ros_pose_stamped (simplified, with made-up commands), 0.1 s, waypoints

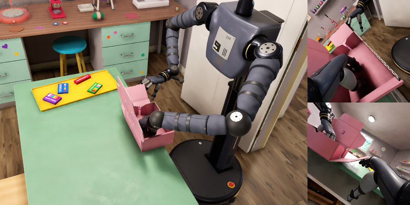R 403 -178 871, 63 25 -74, 73 13 67, 96, tips 15 -12 123, 21 106 124, 4 106 126, -12 107 122, -28 104 102. L 502 91 867, 0 1 -100, 10 100 1, 35, tips 15 -22 124, 21 -72 125, 4 -72 125, -13 -73 121, -27 -74 109. Base. Camera 943 916 1853, -36 -67 -64, -91 42 7
right_pose: {position: {x: 0.4025, y: -0.1777, z: 0.8711}, orientation: {x: 0.580, y: 0.730, z: 0.313, w: 0.182}}
right_gripper: {position: 0.0960}
right_thumb: {thumb_x: 0.0153, thumb_y: -0.0125, thumb_z: 0.1229}
right_index: {index_x: 0.0210, index_y: 0.1056, index_z: 0.1242}
right_middle: {middle_x: 0.0038, middle_y: 0.1058, middle_z: 0.1255}
right_ring: {ring_x: -0.0124, ring_y: 0.1072, ring_z: 0.1216}
right_little: {little_x: -0.0277, little_y: 0.1040, little_z: 0.1024}
left_pose: {position: {x: 0.5022, y: 0.0909, z: 0.8674}, orientation: {x: 0.049, y: 0.999, z: 0.003, w: 0.002}}
left_gripper: {position: 0.0352}
left_thumb: {thumb_x: 0.0150, thumb_y: -0.0216, thumb_z: 0.1243}
left_index: {index_x: 0.0206, index_y: -0.0718, index_z: 0.1251}
left_middle: {middle_x: 0.0039, middle_y: -0.0719, middle_z: 0.1250}
left_ring: {ring_x: -0.0128, ring_y: -0.0726, ring_z: 0.1215}
left_little: {little_x: -0.0273, little_y: -0.0740, little_z: 0.1094}
base: {forward: 0.0000, left: 0.0000, turn_left: 0.000}

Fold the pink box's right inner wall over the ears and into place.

right_pose: {position: {x: 0.4055, y: -0.1482, z: 0.9168}, orientation: {x: 0.584, y: 0.757, z: 0.276, w: 0.102}}
right_thumb: {thumb_x: 0.0147, thumb_y: -0.0125, thumb_z: 0.1232}
right_index: {index_x: 0.0216, index_y: 0.1062, index_z: 0.1242}
right_middle: {middle_x: 0.0038, middle_y: 0.1072, middle_z: 0.1255}
right_ring: {ring_x: -0.0125, ring_y: 0.1074, ring_z: 0.1215}
right_little: {little_x: -0.0276, little_y: 0.1040, little_z: 0.1025}
left_pose: {position: {x: 0.5008, y: 0.0926, z: 0.8567}, orientation: {x: 0.048, y: 0.999, z: 0.012, w: 0.002}}
left_gripper: {position: 0.0389}
left_thumb: {thumb_x: 0.0150, thumb_y: -0.0226, thumb_z: 0.1242}
left_index: {index_x: 0.0211, index_y: -0.0792, index_z: 0.1262}
left_middle: {middle_x: 0.0039, middle_y: -0.0714, middle_z: 0.1252}
left_ring: {ring_x: -0.0129, ring_y: -0.0725, ring_z: 0.1215}
left_little: {little_x: -0.0274, little_y: -0.0739, little_z: 0.1094}
base: {forward: 0.0001, left: 0.0000, turn_left: -0.001}
